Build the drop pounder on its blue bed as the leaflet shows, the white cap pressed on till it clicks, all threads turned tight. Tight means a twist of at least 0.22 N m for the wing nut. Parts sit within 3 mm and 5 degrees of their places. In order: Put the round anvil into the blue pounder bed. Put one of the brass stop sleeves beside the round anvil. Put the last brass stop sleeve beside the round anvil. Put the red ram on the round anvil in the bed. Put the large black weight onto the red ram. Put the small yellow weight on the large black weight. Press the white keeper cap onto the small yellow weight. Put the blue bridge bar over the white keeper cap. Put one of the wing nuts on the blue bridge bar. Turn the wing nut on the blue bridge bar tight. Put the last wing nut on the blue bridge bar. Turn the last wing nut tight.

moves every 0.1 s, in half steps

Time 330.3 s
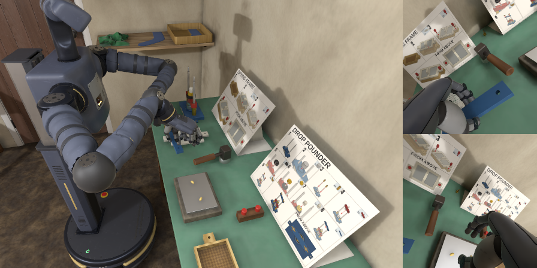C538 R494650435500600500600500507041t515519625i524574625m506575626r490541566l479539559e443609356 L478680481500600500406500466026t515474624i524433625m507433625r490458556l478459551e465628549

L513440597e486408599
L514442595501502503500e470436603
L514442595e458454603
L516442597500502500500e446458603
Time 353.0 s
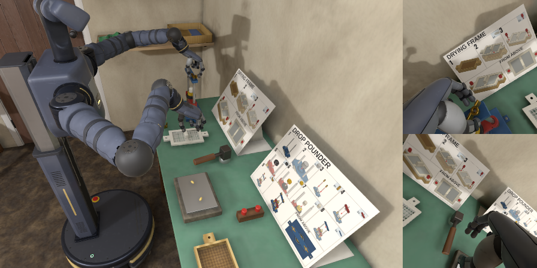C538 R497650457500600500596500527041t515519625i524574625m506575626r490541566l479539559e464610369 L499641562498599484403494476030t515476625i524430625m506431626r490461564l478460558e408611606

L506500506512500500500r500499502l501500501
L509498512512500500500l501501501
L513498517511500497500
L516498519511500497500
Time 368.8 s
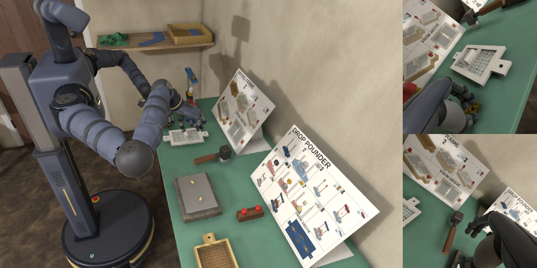C538 R497650457500600500596500527041t515519625i524574625m506575626r490541566l479539559e464611369 L460704536500600500404500526010t515465624i524440626m506441625r490460561l479460555e391638608

Lr500500497l500500498
L500498500
L500482500r500499497l500499498
L502462501
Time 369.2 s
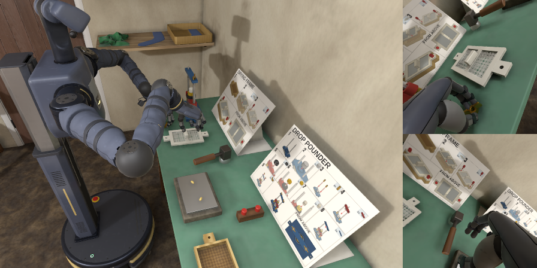C538 R497650457500600500596500527041t515519625i524574625m506575626r490541566l479539559e464611369 L460702536500600500404500527010t515465624i524440626m506441625r490459558l479460552e391638608

L506436509500496500500
L510418518500490500500r500499499l500499499
L517412534500484500500
L525412548500478500500
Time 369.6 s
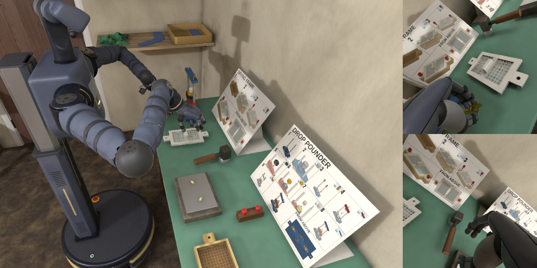C538 R497650457500600500596500527041t515519625i524574625m506575626r490541566l479539559e464611369 L463685541500600500402500518009t515465624i524440626m506442625r490458557l478458551e390631610

L528414554500476500500t502490497r499499499
L528414554500476500500e492458509
L528414554500474500500e495458509
L529414556500474500500e499460506
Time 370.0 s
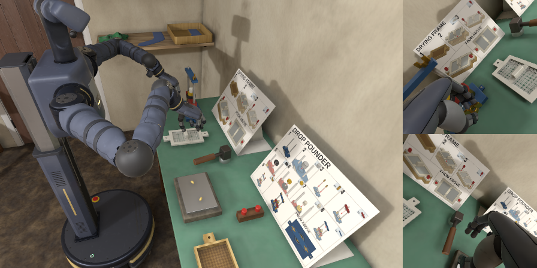C538 R497650457500600500596500527041t515519625i524574625m506575626r490541566l479539559e464610369 L468668552501600500400501501009t515465624i524440626m506442625r490458556l478458551e388622612

L529416556500476500500e503468502
L528416557502476501500
L527418559502474501500
L531420561500474500500
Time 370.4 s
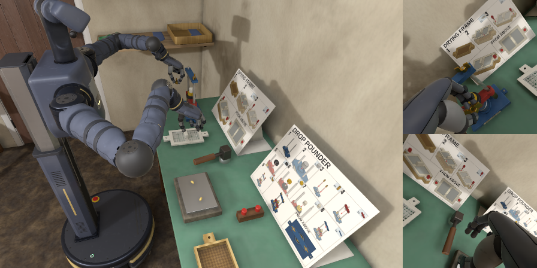C538 R497650457500600500596500527041t515519625i524574625m506575626r490541566l479539559e464611369 L474650564500600500401500483009t515465624i524440626m506442625r490458556l478458551e389615612

L535430569500474500500
L540442576500472500500
L543458583500472500500
L544472585502474501500
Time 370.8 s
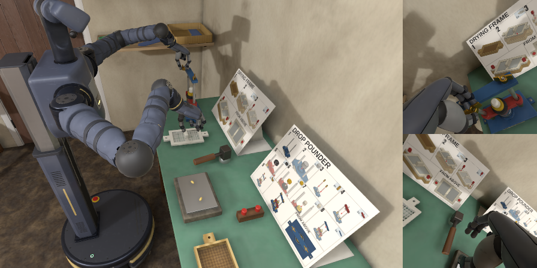C538 R497650457500600500596500527041t515519625i524574625m506575626r490541566l479539559e464611369 L484637582500600499408499461009t515465624i524440626m506442625r490458556l478458551e393612612

L539486578503478499500t502488497i498508497r500499500
L531494561501482498500t503487496m499505498
L515498533t503486496i498509497
Lt502488496i498508497m500504498
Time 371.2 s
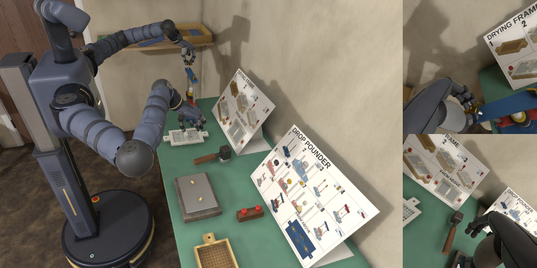C538 R497650457500600500596500527041t515519625i524574625m506575626r490541566l479539559e464611369 L489636593500600499412500452008t515465625i524440626m506443624r490457556l478458551e396612611

L500500500t502491497i498507498m500502499
hold
L500502500
L498508499i499508497m500501499
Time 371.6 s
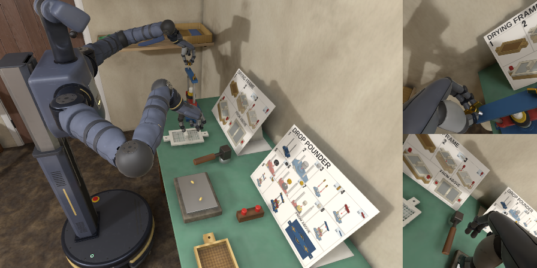C538 R497650457500600500596500527041t515519625i524574625m506575626r490541566l479539559e464611369 L489636593500600500412500452009t516465624i523439626m506443624r490457556l478458551e396612611

L496516500500498500500e493500503
L496516500e493498503
L498514499
L498512499
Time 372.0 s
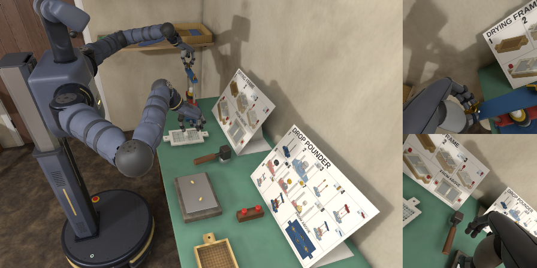C538 R497650457500600500596500527041t515519625i524574625m506575626r490541566l479539559e464610369 L489639593500600500413500451009t516465624i524440625m506443624r490457556l478458551e395612611

L500512500t500491498m500501500
L500508500
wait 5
L498502499
hold
hold
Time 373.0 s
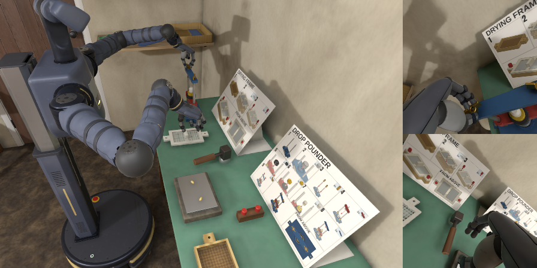C538 R497650457500600500596500527041t515519625i524574625m506575626r490541566l479539559e464610369 L488641593500600500413500451010t514465625i525439626m506442625r490457556l478458551e394613611

Lt501492498i499507498
Lt500497500i500502500m500501500
Lt500501500i500499500m500499500
Lt500502500i500498500m500498500
Lt500504500i499497500m500496500
Lt500505500i500496500m500495500
Lt500507499i500494499m500492500r500501502l501502502
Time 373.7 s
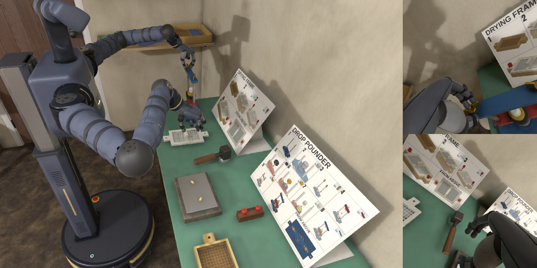C538 R497650457500600500596500527041t515519625i524574625m506575626r490541566l479539559e464610369 L488641593500600500413500451019t514470625i524435626m506437625r490457556l478458551e394613611

Li500497499m500495500r500502506l501502503
Lr500501504l500502506
Lt501501500l500501505
Lt501505500i500496500m501495500r500500502
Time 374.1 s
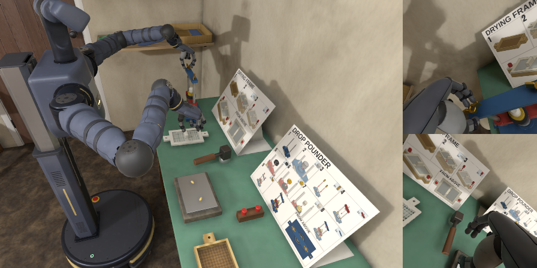C538 R497650457500600500596500527041t515519625i524574625m506575626r490541566l479539559e464610369 L488641593500600500413500451026t515474624i524432625m506433625r490459561l478461557e394613611

L505498503t501508500i500493500m501492500l501500502
L508498510t500507500r500500502l501500502
L508498514r500500502
L505500519r500500502l500500501
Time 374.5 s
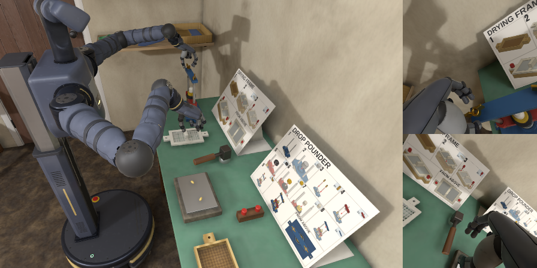C538 R497650457500600500596500527041t515519625i524574625m506575626r490541566l479539559e464610369 L490641595500600500413500451041t515481624i524425625m507425625r490459564l479461559e395613611

L507500523r500500502
L510500525
L515500521r500501501
L520500517r500501501
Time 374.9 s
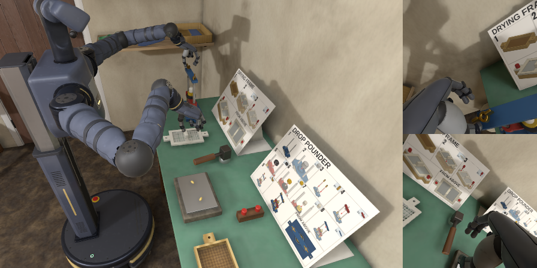C538 R497650457500600500596500527041t515519625i524574625m506575626r490541566l479539559e464610369 L492641600500600500413500451044t515484624i524425625m507425625r490459566l478461560e395613611

L525500513
L526500507t500497500
L527500498t500495500
L525500490t500494500
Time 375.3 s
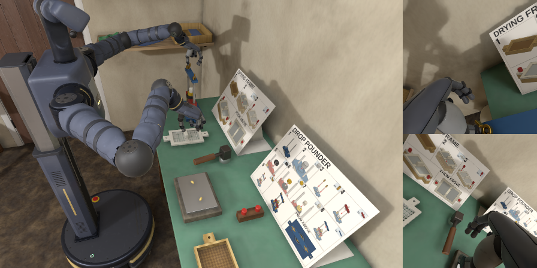C538 R497650457500600500596500527041t515519625i524574625m506575626r490541566l479539559e464610369 L498641601500600500413500451045t513485624i524425625m507425625r490460566l478461560e400613609

L521500480t502493500
L516500474t503494500
L506500471t504495500
L498500468t505497500
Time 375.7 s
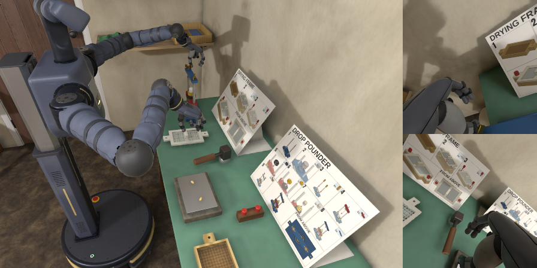C538 R497650457500600500596500527041t515519625i524574625m506575626r490541566l479539559e464610369 L500641596500600500413500451037t512477624i524425625m507425625r490460566l478461560e403613608

L490502470t506500500
L482502475t505503501
L475502483t504505501
L472502492t502506501
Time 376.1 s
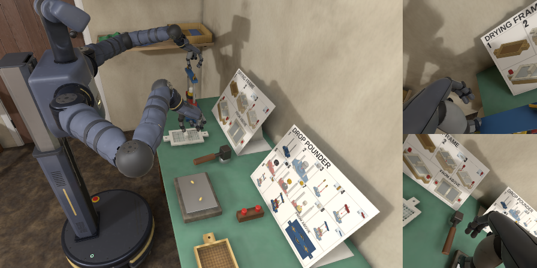C538 R497650457500600500596500527041t515519625i524574625m506575626r490541566l479539559e464610369 L497641592500600500413500451036t517476624i524425625m507425625r490460566l478461560e402613609

L471500501t501507500e472494511
L473500509t499507500
L478500517t497506500
L484500523t496504500
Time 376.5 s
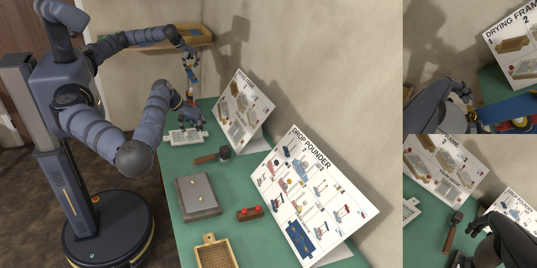C538 R497650456500600500596500527041t515519625i524574625m506575626r490541566l479539559e464611369 L492641593500600500413500451042t519482624i524425625m507425625r490460566l478461560e397613611

L493500526t495503500
L499500528t495502500
L508500526t494501500
L514500523t495498500
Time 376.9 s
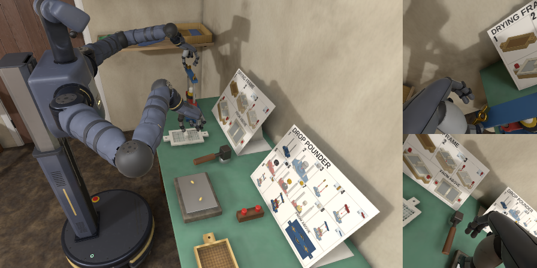C538 R497650457500600500596500527041t515519625i524574625m506575626r490541566l479539559e464611369 L492641599500600500413500451046t517487625i524425625m507425625r490460566l478461560e395613611

L520500517t495496500
L524500510t497495499
L528500501t498494499
L528500493t500493499
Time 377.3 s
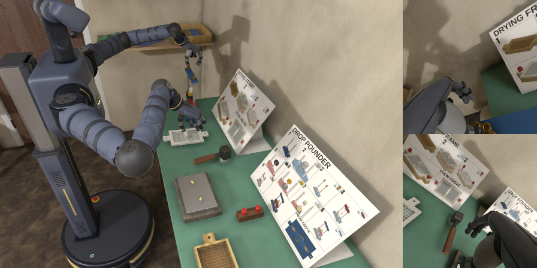C538 R497650457500600500596500527041t515519625i524574625m506575626r490541566l479539559e464611369 L496641601500600500413500451046t512486624i524425625m507425625r490460566l478461560e399613610

L523500486t501493500
L518500478t503493500
L511500474t504493500
L504500470t506495500
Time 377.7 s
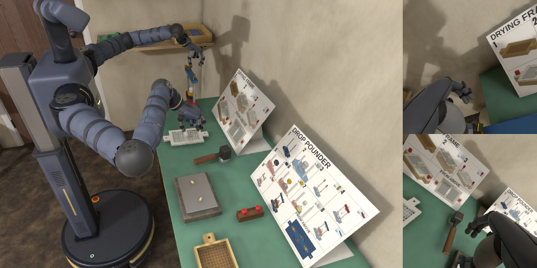C538 R497650457500600500596500527041t515519625i524574625m506575626r490541566l479539559e464611369 L500641597500600500413500451038t510479624i524425625m507425625r490460566l478461560e403613608

L495500469t507497500
L487502471t507501500
L479502478t506504501
L472502488t504506501
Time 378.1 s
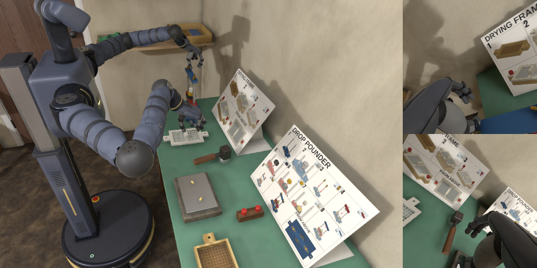C538 R497650457500600500596500527041t515519625i524574625m506575626r490541566l479539559e464611369 L498641592500600500413500452034t516475623i524425625m507425625r490460566l478461560e403613608

L471502498t502507501
L472502504t500508501
L477500511
L481498519t497506500
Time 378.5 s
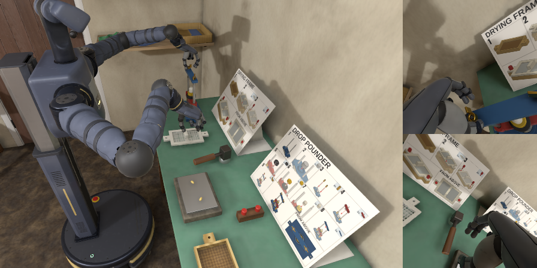C538 R497650457500600500596500527041t515519625i524574625m506575626r490541566l479539559e464611369 L492641593500600500413500451042t520482625i524425625m507425625r490460566l478461560e398614610

L487498525t496504500e479490508
L495500527t495503500e486492503
L504500528t495501500
L510500525t494499500
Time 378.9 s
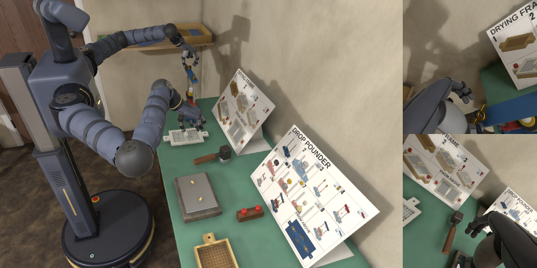C538 R497650457500600500596500527041t515519625i524574625m506575626r490541566l479539559e464610369 L492641599500600500413500451046t518486625i524425625m507425625r490460566l478461560e395613611

L518500520
L524500515t495496499
L526500507t497494499
L527500498
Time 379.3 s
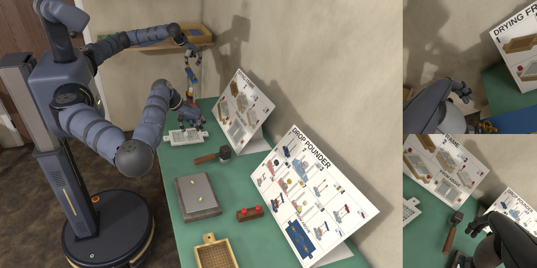C538 R497650457500600500596500527041t515519625i524574625m506575626r490541566l479539559e464610369 L496641601500600500413500451046t512486624i524425625m507425625r490460566l478461560e398613610

L523500489t500493499
L520500482t502493499
L515500476t504493500
L508500472t505494500
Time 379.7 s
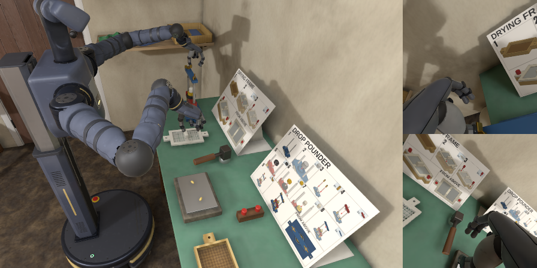C538 R497650457500600500596500527041t515519625i524574625m506575626r490541566l479539559e464610369 L500641598500600500413500451040t510480623i524425625m507425625r490460566l479461560e402613608

L500500469t506496500
L493502470t507499501
L483502473t507502501
L477502481502502501500t506505501
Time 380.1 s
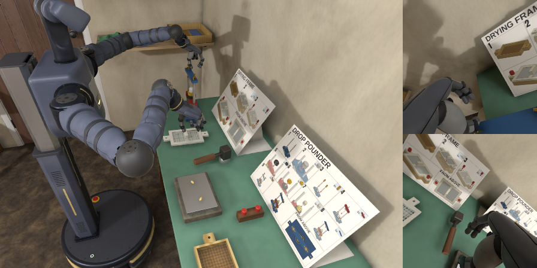C538 R497650457500600500596500527041t515519625i524574625m506575626r490541566l479539559e464610369 L498641593500600500412500452034t516475624i524425625m507425625r490460566l478461560e403613608

L472502488500510500500t504507501
L473502495500520500500t502508501
L476500504500524500500t499508501
L479500511500524500500
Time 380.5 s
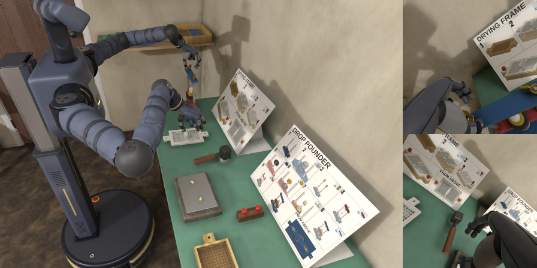C538 R497650457500600500596500527041t515519625i524574625m506575626r490541566l479539559e464610369 L493641592500600500407500465041t520481625i524425625m507425625r490460566l479461560e397614610

L485500517500524500500t496505500
L492500521500524500500t495503500
L501500522500524500500t494502500
L508498521500524500500t494501500
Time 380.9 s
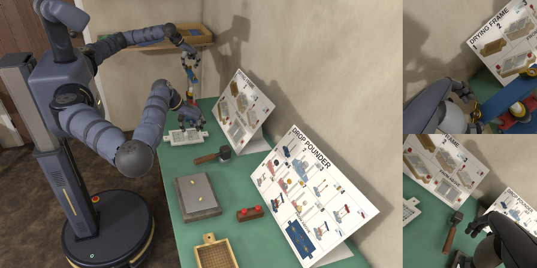C538 R497650457500600500596500527041t515519625i524574625m506575626r490541566l479539559e464610369 L492642595500600501402500482044t518485625i524425625m507425625r490460566l479461560e393614612

L516498519498526499500
L522500514498526499500t495498499
L526500504500524500500e522494495
L528500496500524500500t496496499
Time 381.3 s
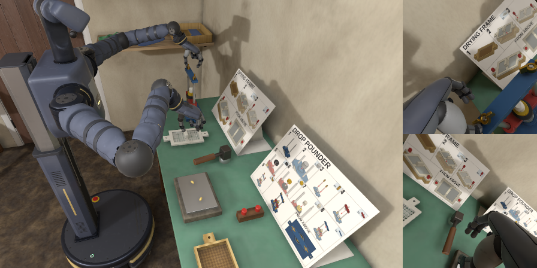C538 R497650457500600500596500527041t515519625i524574625m506575626r490541566l479539559e464611369 L496642597500600500400500500046t514487624i524425625m507425625r490460566l479461560e396614611

L526498488500524500500t498495500
L523500481500524500500t499494500
L517500473500524500500t501493500
L510500469500524500500t502493500
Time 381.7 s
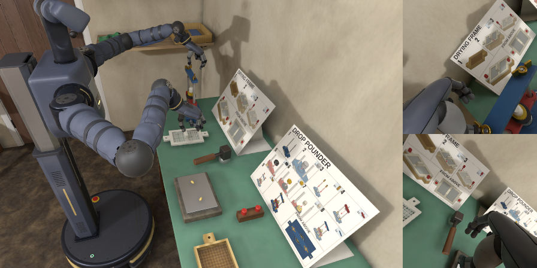C538 R497650457500600500596500527041t515519625i524574625m506575626r490541566l479539559e464611369 L500642593500600500402500518044t511484624i524425625m507425625r490460566l479461560e401614609

L502500466500524500500t503493499
L497500467500524500500t504493499
L496500476t505494500
L497500489500504500500t506497500
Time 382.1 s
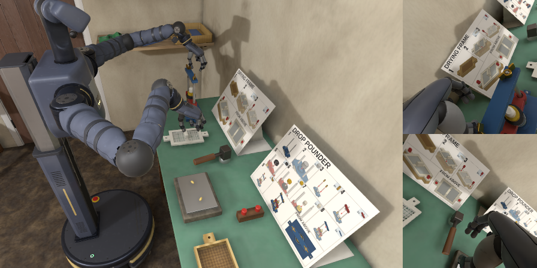C538 R497650457500600500596500527041t515519625i524574625m506575626r490541566l479539559e464611369 L500642588500600501405500531037t512477624i524425625m507425625r490460566l479461560e403615608

Lt506499501
Lt506501500
Lt505503501
L494500494500504500500
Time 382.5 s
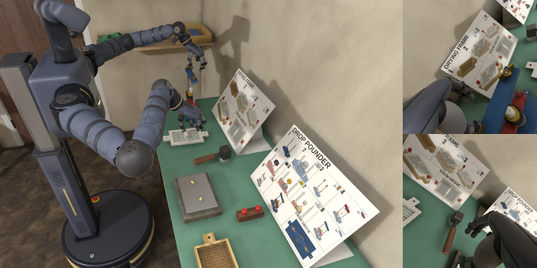C538 R497650457500600500596500527041t515519625i524574625m506575626r490541566l479539559e464611369 L500642588500600501405500532037t515478624i524425625m507425625r490460566l479461560e403615608

L484500483500514500500t504504501
L475500480500520500500t504504500
L470502484500522500500t504505500
L468502495500524500500t502505500
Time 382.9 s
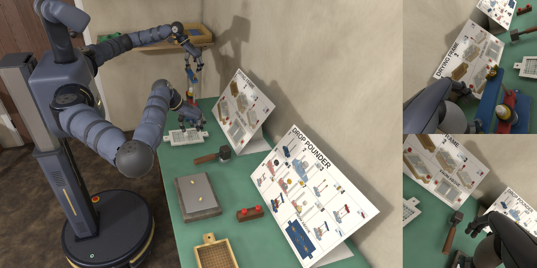C538 R497650456500600500596500527041t515519625i524574625m506575626r490541566l479539559e464611369 L495642585500600501411500546039t518479624i524425625m507425625r490460566l479461560e401616609

L469502505499524502500t501505500
L474500512497524501500t499505500
L480500518498524499500
L486500522500524500500t498504500
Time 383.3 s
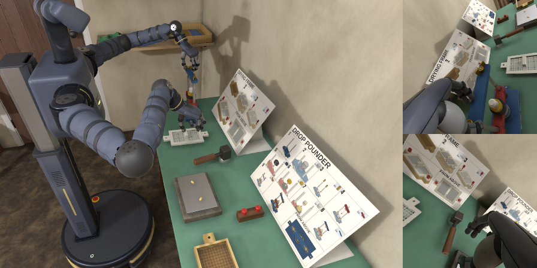C538 R497650457500600500596500527041t515519625i524574625m506575626r490541566l479539559e464611369 L490642587500600500421500561042t519483624i524425625m507425625r490460566l479461560e398617610

L495500523500524500500t497503500
L504500521500524500500t496502500
L508502517500524500500
L513500510500524500500t496501501
